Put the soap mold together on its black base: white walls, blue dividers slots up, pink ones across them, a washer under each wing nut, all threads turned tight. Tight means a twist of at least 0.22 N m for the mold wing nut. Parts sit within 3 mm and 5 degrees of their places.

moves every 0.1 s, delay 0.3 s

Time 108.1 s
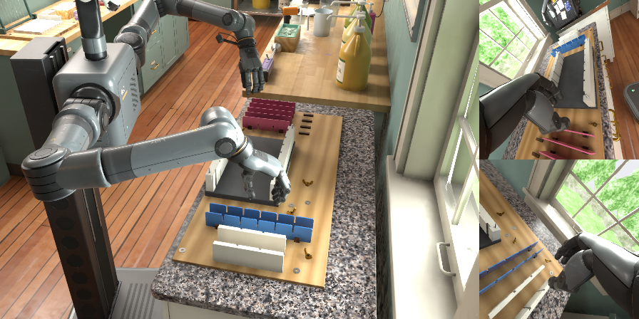C533 R523661469500600500600500509038t517519624i526574625m506574624r485574621e416626437 L515665628500600499460501592039t517481623i526426625m506426624r485426621e429609687

L510494527501468500500
L509495527501468500500
L510495526500468500500
L510495525500470500500
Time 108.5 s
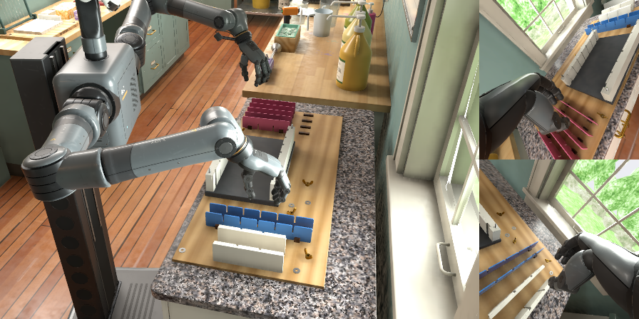C533 R523661469500600500600500509038t517519624i526574625m506574624r485574621e416626437 L519663641500600499422501563039t517481623i526426625m506426624r485426621e419607688

L508496521500475500500
L505498515500482499500
L502499508501491499500
hold
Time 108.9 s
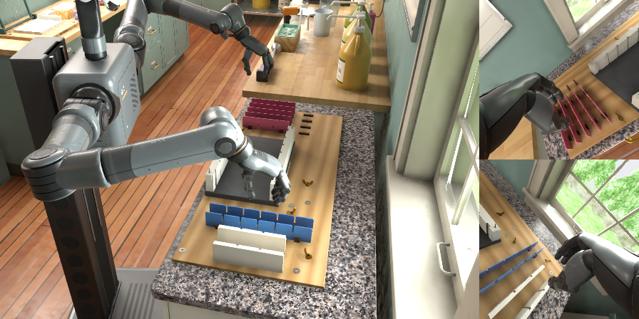C533 R523661469500600500600500509038t517519624i526574625m506574624r485574621e416626437 L523661652500600500403500523039t517481623i526426625m506426624r485426621e415607688

L500500500500500500500
hold
hold
R500500502501500500500
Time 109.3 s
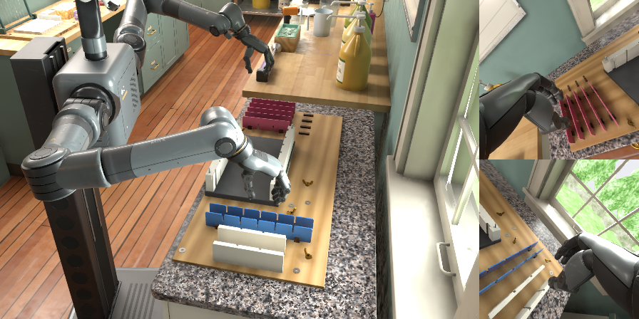C533 R523661469500600500600500509038t517519624i526574625m506574624r485574621e416626437 L524660655501600500401501511039t517481623i526426625m506426624r485426621e414606687

R500501507503501500500
R501501514507502499500e500501500
R503502521512503499500e500499500
R503502528516504499500e500499500 L500499500
R503501534520505499500e501501500
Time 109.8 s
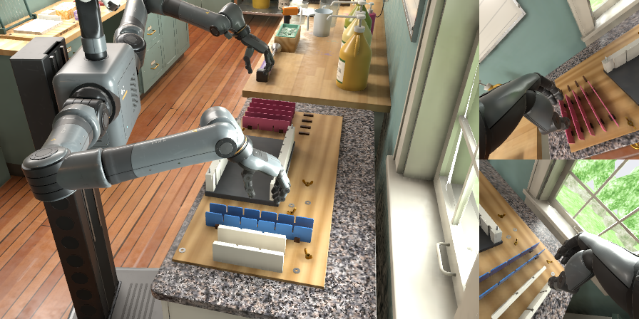C533 R523661471501600504600499508038t517519624i526574625m506574624r485574621e416626437 L524660655501600500401501511039t517481623i526426625m506426624r485426621e414606687

R502500539525507500500e501502500 L500500500
R502497542529509501500e501502500
R503495544533512502500e501503500
R503492544538515505500e501504500
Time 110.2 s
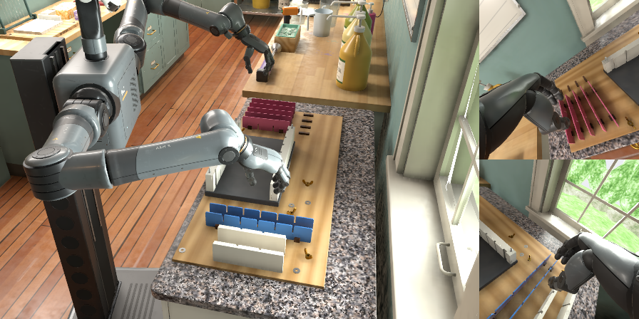C533 R524661485502596529600497501038t517519624i526574625m506574624r485574621e417626437 L524660655501600500401501511039t517481623i526426625m506426624r485426621e414607687

R504488541542518508500e501504500
R506486534545521511500e500503500
R509486526549524514500e500503500
R513488514551527518500e501504500
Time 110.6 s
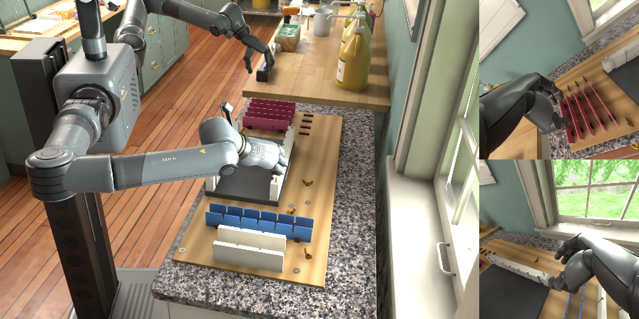C533 R525658505507570571598508483038t517519624i526574625m506574624r485574621e417627437 L524660655501600500401501511039t517481623i526426625m506426624r485426621e414607687

R518488500553531521500e501504500
R523486486554533521500e501506500
R528481473555534520500
R530475463553532517500
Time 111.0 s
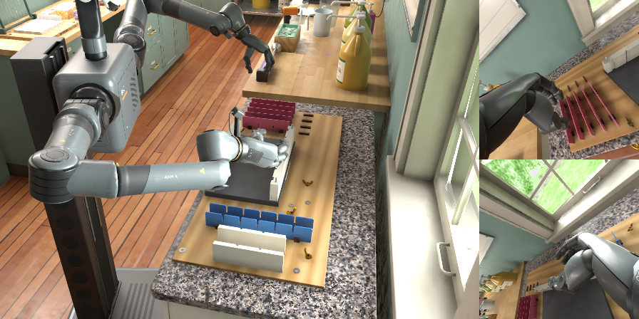C533 R530650515530511595581549469038t517519624i526574625m506574624r485574621e417627437 L524660655501600500401501511039t517481623i526426625m506426624r485426621e414607687

R529471456552530515500e503510499
R527471452551529513500e505512500 Le500500500
R522477451552527514500e506513500
R516487455552525514500e508512500
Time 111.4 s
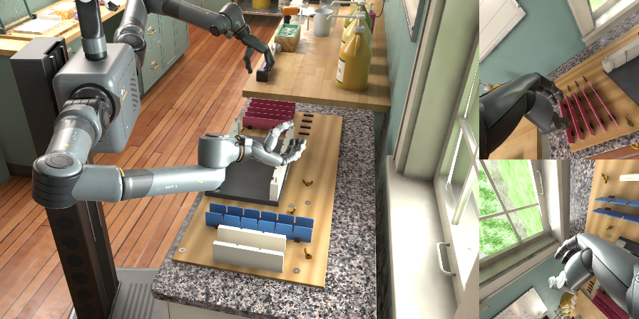C533 R544639501573461556550586494038t517519624i526574625m506574624r485574621e418630436 L524660655501600500401501511039t517481623i526426625m506426624r485426621e414607687

R511498461552524516500e508512501
R506507469551522518500e510514502
R501517479549520520500e509512502 Le501501501
R496526485546519522500e509510502
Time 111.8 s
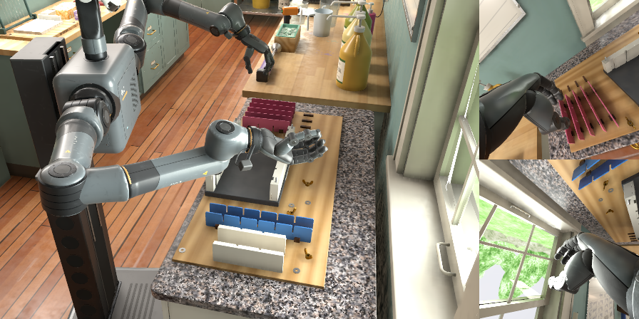C533 R554632479592462491538581545038t517519624i526574625m506574624r485574621e421635437 L524660654501600500401501511039t517481623i526426625m506426624r485426621e414607687

R492531487539517524500e509506502
R489534487533515526500e506501501
R484537485526513527500e506499501
R480536485521512528500e503495500
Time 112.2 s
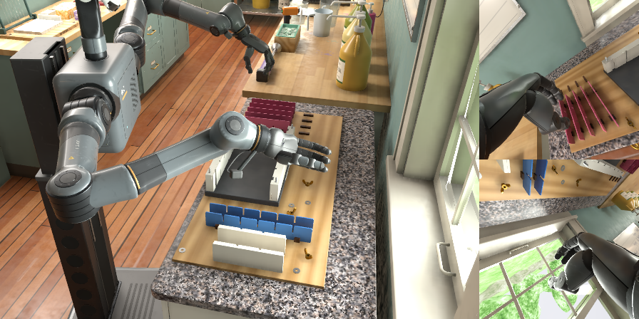C533 R554642469588513454536547581038t517519624i526574625m506574624r485574621e424640437 L524660655501600500401501511039t517481623i526426625m506426624r485426621e414607688

R477532488519509528500
R474526493517506526500
R472520498517504524500e502494500
R473514502516503522500e502493500
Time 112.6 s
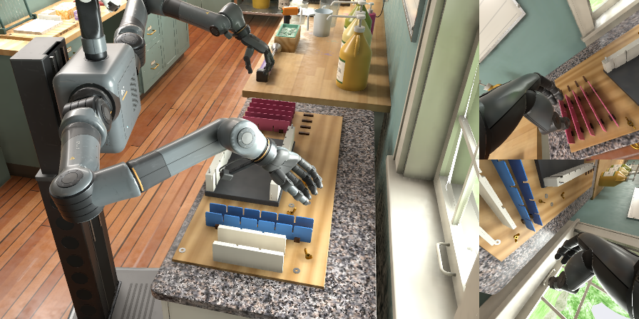C533 R546659463563562453536530588038t517519624i526574625m506574624r485574621e426640438 L524660654501600500401501511039t517481623i526426625m506426624r485426621e414607688

R473508505516501521500e502493500
R474503508515500519500e502494500
R477499509513499516500e502495500
R480497509512498514500e502497500
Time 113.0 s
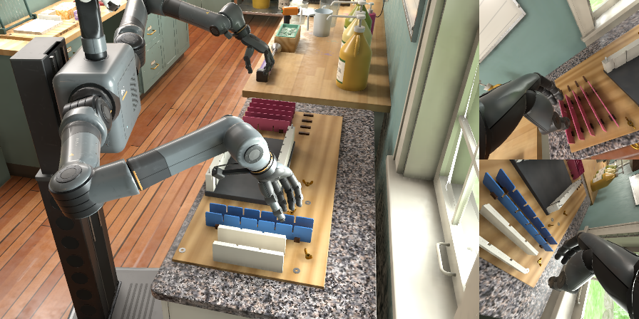C533 R533668462534589468532520592038t517519624i526574625m506574624r485574621e427637438 L524660655501600500401501511039t517481623i526426625m506426624r485426621e414607688

R482495508511498512500e500498499
R484494507510498510500e501498500
R486494506508497508500e500499499
R489494505507497506500e501498500
